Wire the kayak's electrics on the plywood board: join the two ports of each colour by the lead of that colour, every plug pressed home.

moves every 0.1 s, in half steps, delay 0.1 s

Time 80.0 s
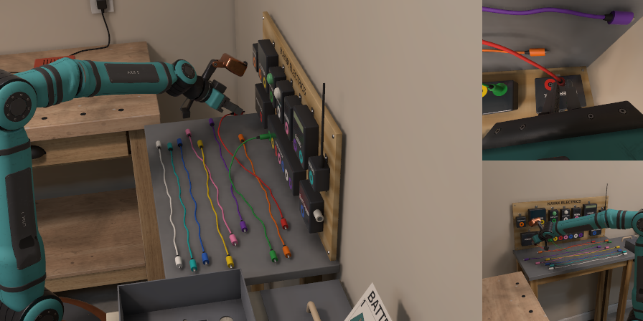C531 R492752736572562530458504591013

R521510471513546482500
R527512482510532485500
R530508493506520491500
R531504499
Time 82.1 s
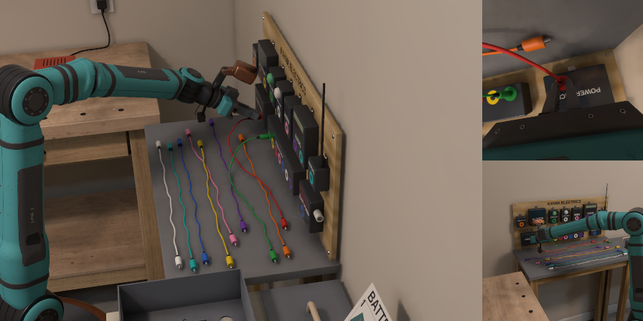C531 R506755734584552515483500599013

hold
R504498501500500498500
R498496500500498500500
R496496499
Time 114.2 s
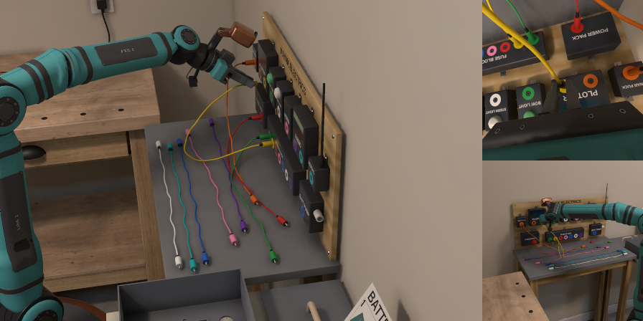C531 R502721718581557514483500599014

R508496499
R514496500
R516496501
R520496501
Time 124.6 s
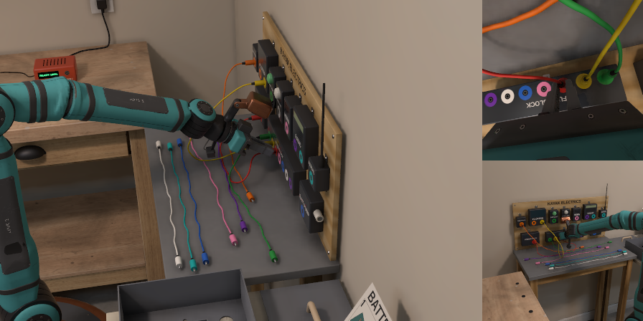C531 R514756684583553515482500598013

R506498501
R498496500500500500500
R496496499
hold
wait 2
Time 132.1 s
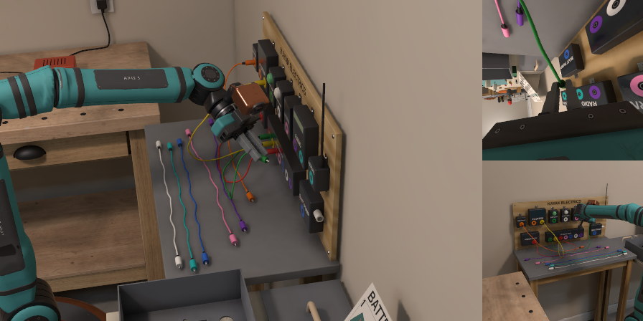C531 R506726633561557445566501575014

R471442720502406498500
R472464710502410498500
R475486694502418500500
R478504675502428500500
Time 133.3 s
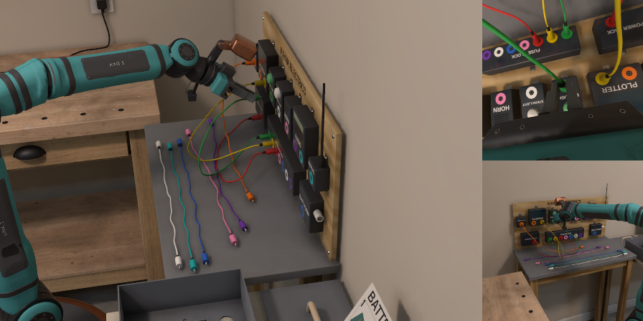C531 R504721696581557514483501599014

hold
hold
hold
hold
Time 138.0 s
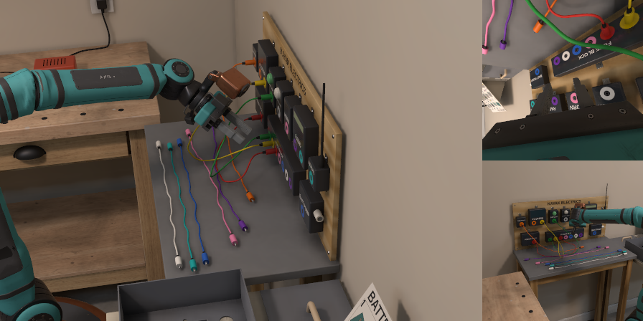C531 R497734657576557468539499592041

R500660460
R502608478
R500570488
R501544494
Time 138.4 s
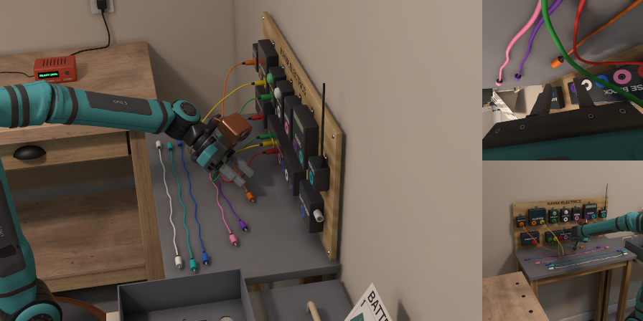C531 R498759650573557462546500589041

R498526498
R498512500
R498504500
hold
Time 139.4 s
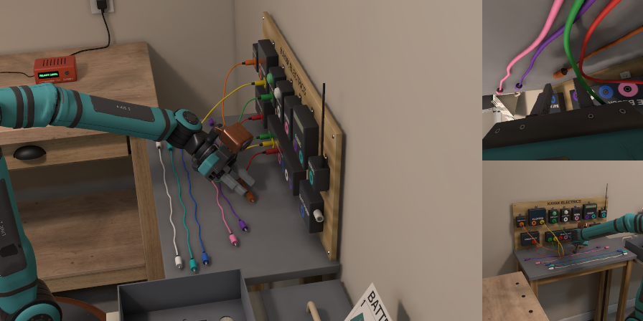C531 R498764650573557462547500588041

R511528494
R505524495
R501516496
hold
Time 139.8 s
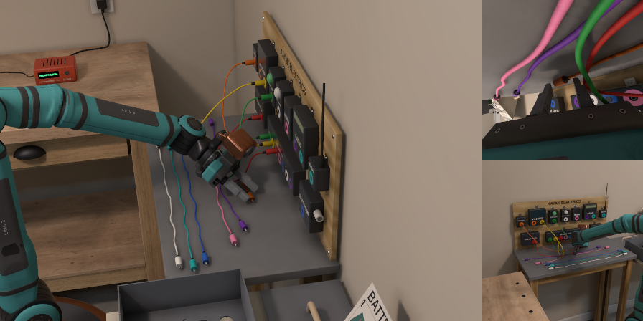C531 R500769649573557462547500588041

hold
R498498500502500500460
hold
hold
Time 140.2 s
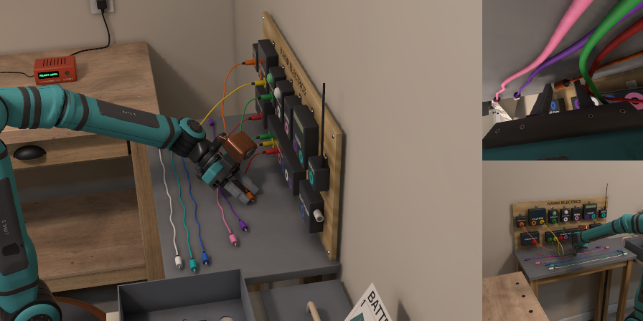C531 R500770649573557462547500588037

hold
hold
hold
hold
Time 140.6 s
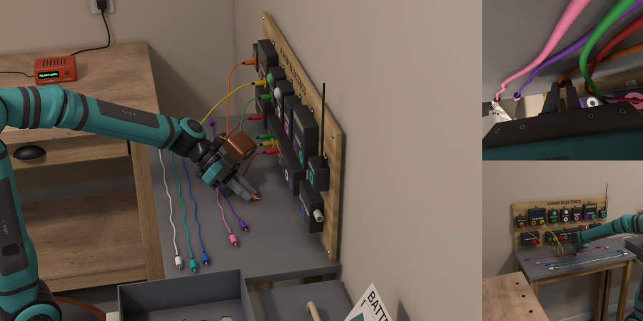C531 R500770649572557462547500588014

hold
R500492498
R498484498
R492470497500494500500
R480456497500486500500
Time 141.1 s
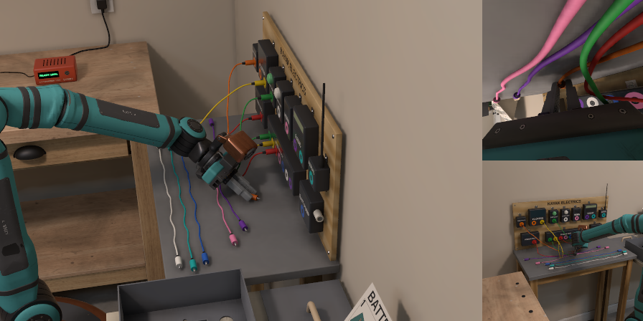C531 R500769649572558462547500588014

R464446494500472500500
R446440493500460500500
R428438497500448498500
R410440504500438498500
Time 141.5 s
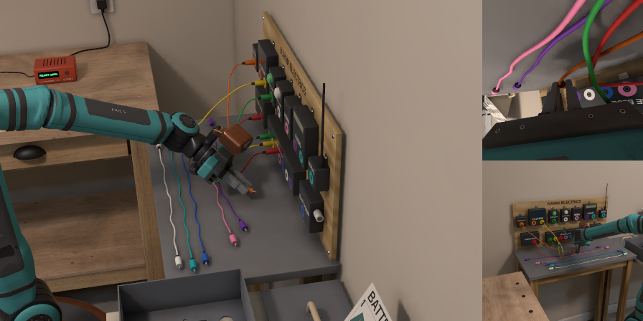C531 R497763648576558469537500593014

R394450519500434498500
R381460536502434500500
R372474554502442500500
R365486570502450500500
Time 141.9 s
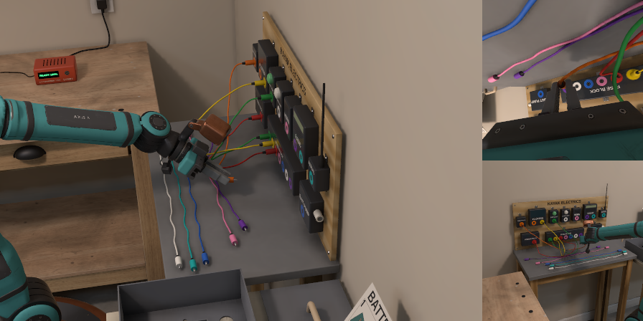C531 R483755650582557494507500600014

R367494584502464500500
R370498593500476500500
R379500600
R388500606
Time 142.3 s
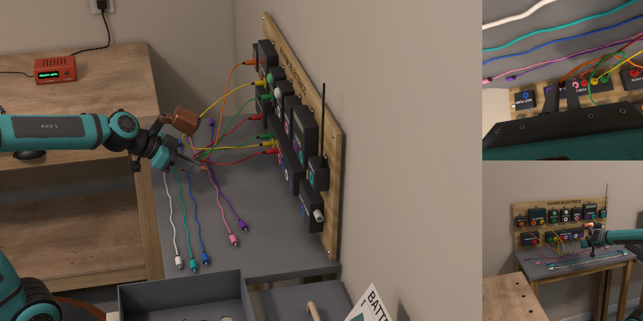C531 R464753661581557512485500599014

R398500615
R407500625
R422500635
R439498642
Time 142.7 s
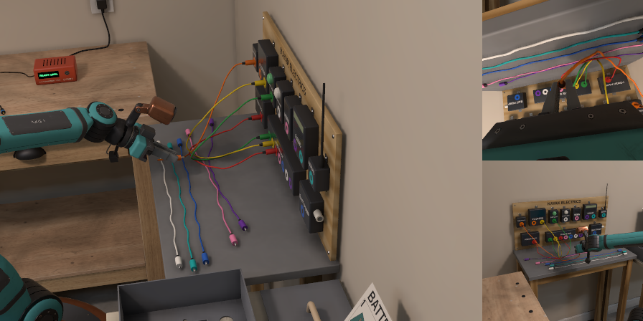C531 R448753676581557514483500599014

R455496643
R465490640
R479468634
R494440627
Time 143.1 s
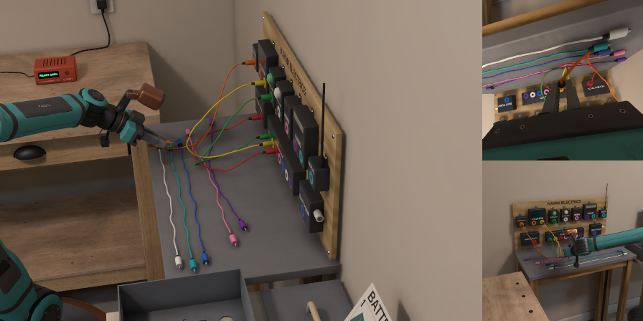C531 R440753696581557514483500599014

R522408617
R556378606
R594362594
R627354579
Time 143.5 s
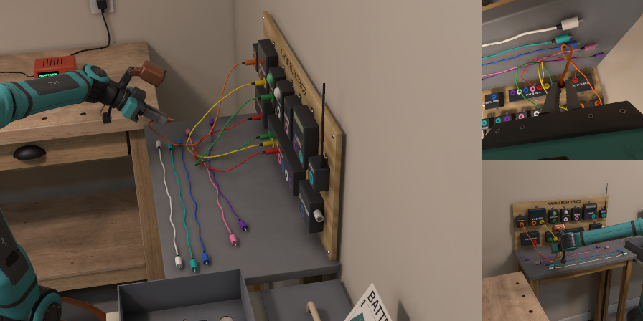C531 R441743715581558514483500599014

R652364563
R666382549
R672414538
R669452531
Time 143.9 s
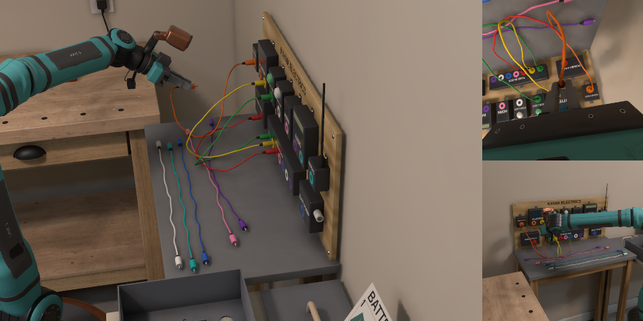C531 R461723726580558514483500598014

R658486525
R641512520
R615522516
R585522512
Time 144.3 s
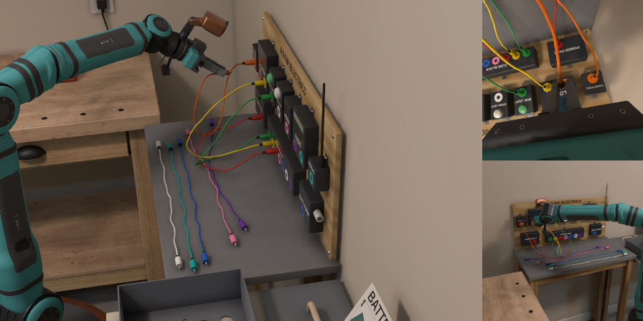C531 R485718731580558514483500599014

R560514508
R542506505
R530502503
R522500502
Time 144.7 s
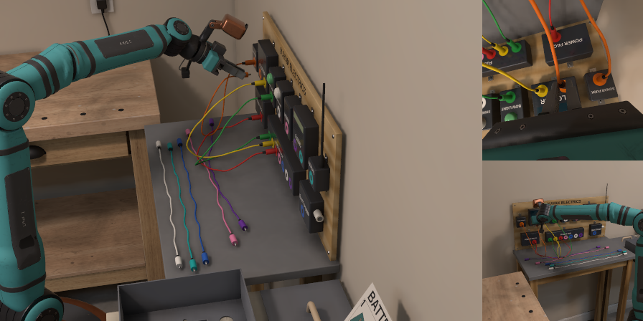C531 R497721733581557514483500599014

hold
R506496499
hold
hold
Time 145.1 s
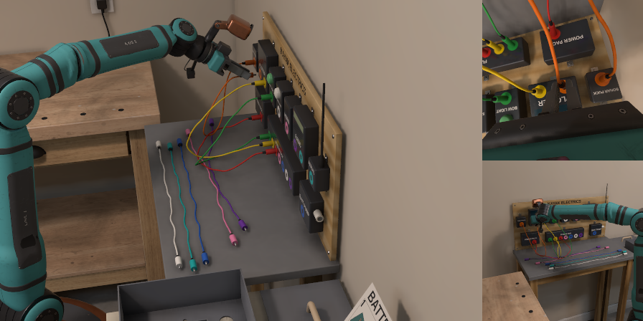C531 R500721733581557514483500599014

hold
hold
R502496498
R506496499
R512496500
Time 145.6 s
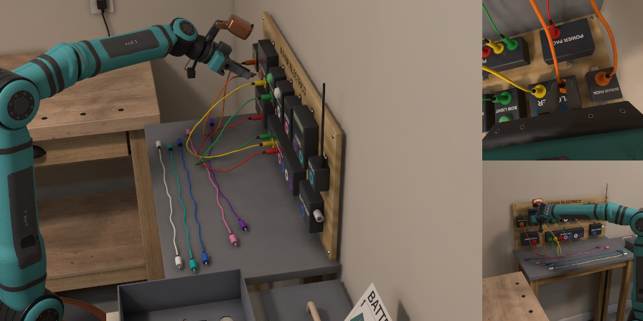C531 R501721733581557514483500599014

R516496501
R520496501
R522498502502500498500
R522498502
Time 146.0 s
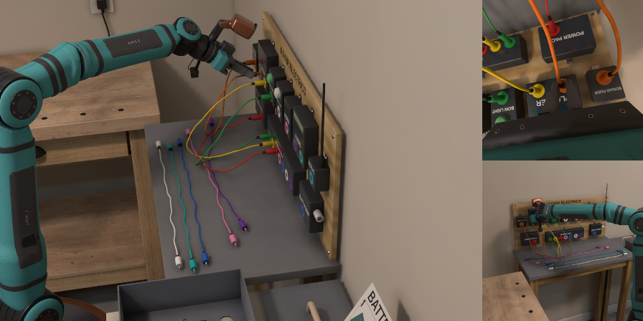C531 R503721734581557514483500599014

R520500503501500496500
R520500503501500496500
R520500503
hold
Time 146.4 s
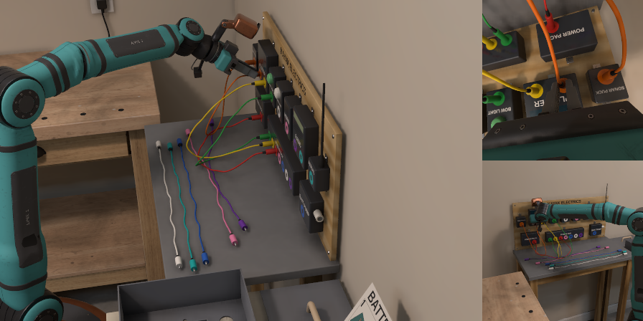C531 R505721734581557514483500599014

hold
R504498501500500500500
R498496500
R496496499
R496496497500500500500
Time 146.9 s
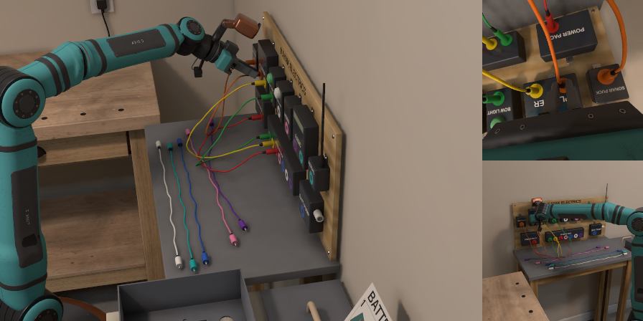C531 R505721734581557514483500599014

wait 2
R498496498
hold
R498496498500500500510
R498496498500500500508
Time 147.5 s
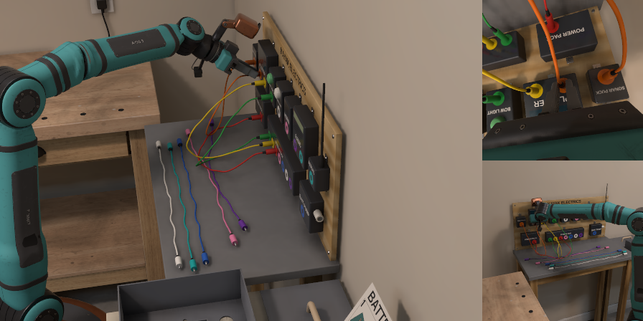C531 R505721734581557514483500599014

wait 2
R496496499
R488490496
R477482494500498502500
R457470489499492504500
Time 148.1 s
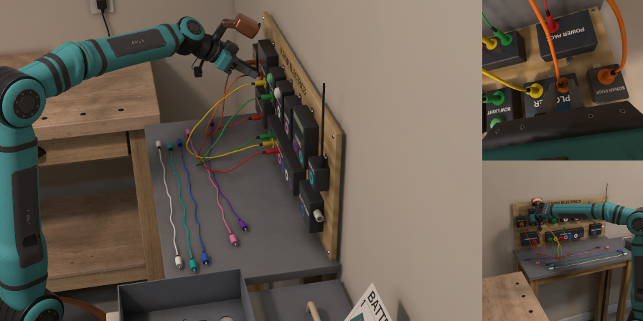C531 R505721734581557514483500599022

R435462486498484510500
R414460478498466514500
R397464473495450519500
R391476470493434519500
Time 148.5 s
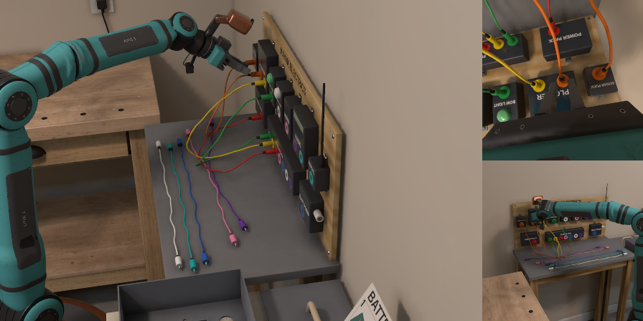C531 R498717732578560518477500597022

R391488470491424519500
R395506473494418513500
R399526472496414510500
R399542472499414504500
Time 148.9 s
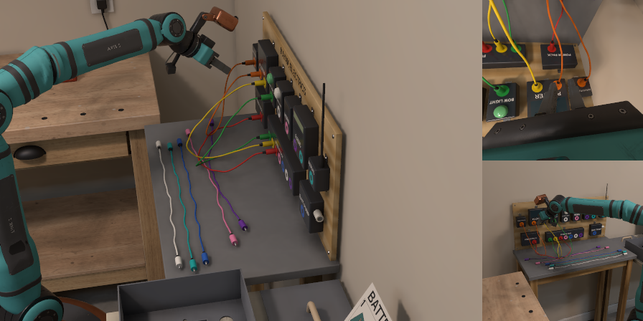C531 R482715728561568540445501584022

R401560470504416501500
R403574470509418497500
R405588471513418496500
R405606473517420495500
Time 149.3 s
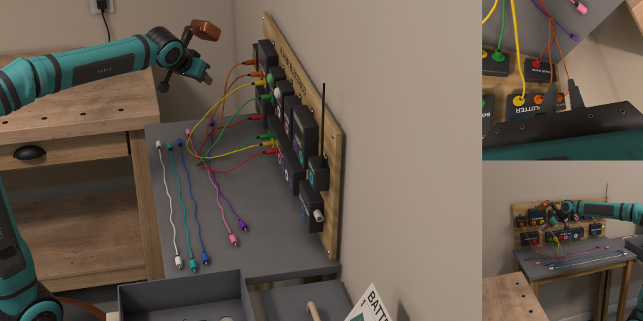C531 R468722724538569561415500553022

R407622475521422495500
R414638480523428496500
R427642486521438497500
R446632493516456499500
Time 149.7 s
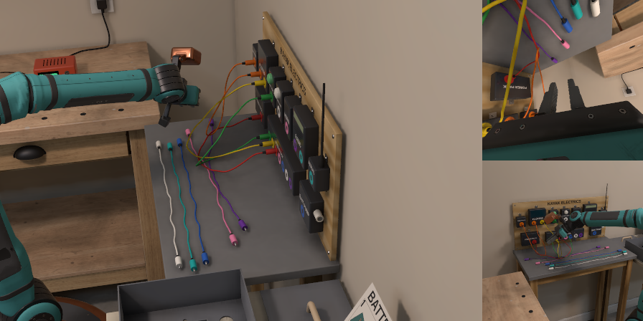C531 R455739720512563577401500516022

R468614499
R481588503506486501500
R491562503
R496542501
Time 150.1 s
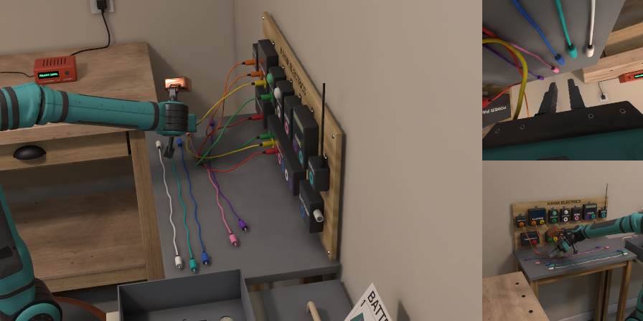C531 R448757720498557582400500497022

R498528502
R498516500
hold
hold
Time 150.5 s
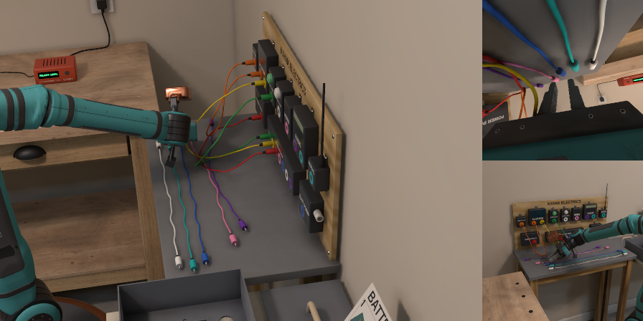C531 R448763720497556582400500496022

hold
hold
R497504504
R496510510
R497520516
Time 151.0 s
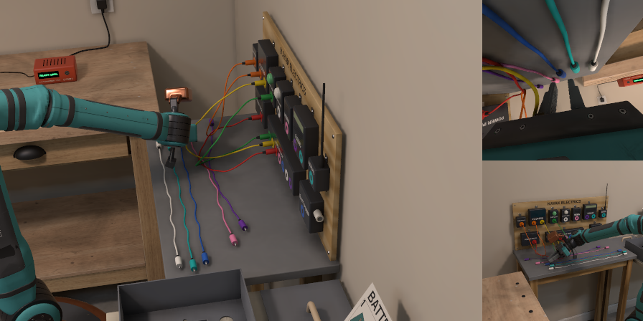C531 R448764721497557582400500496022

R497528518
R498530514
R497526508
R498516502
